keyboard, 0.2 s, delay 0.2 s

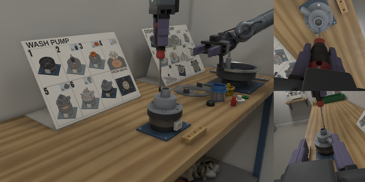R 236 158 941, -64 6 -77, -77 0 64, 46. L 67 96 761, 0 100 -1, 18 -1 -98, 33. Base. Camera 374, 0 31 95, 100 0 0

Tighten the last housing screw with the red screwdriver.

L> a4 f3 w11 q23 x33
